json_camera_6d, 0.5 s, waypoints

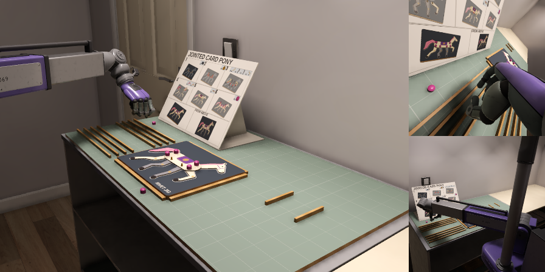R -223 -64 1391, 1 94 33, 80 19 -57, 6, tips 18 30 104, 18 66 105, 7 36 86, -9 32 78, -18 32 70. Base. Camera 452, 0 -94 -33
{"arm": {"position": [-0.223, -0.064, 1.391], "rotation": [0.598, -0.267, 0.756, 0.802, 0.191, -0.567], "gripper": 0.006, "thumb": [0.018, 0.030, 0.104], "index": [0.018, 0.066, 0.105], "middle": [0.007, 0.036, 0.086], "ring": [-0.009, 0.032, 0.078], "little": [-0.018, 0.032, 0.070]}, "base": [0.000, 0.000, 0.000]}

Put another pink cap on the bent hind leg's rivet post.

{"arm": {"position": [-0.223, -0.063, 1.392], "rotation": [0.598, -0.267, 0.756, 0.801, 0.191, -0.567], "gripper": 0.005, "thumb": [0.018, 0.029, 0.105], "index": [0.018, 0.065, 0.105], "middle": [0.006, 0.036, 0.086], "ring": [-0.009, 0.031, 0.078], "little": [-0.018, 0.032, 0.071]}, "base": [-0.023, 0.069, 0.001]}
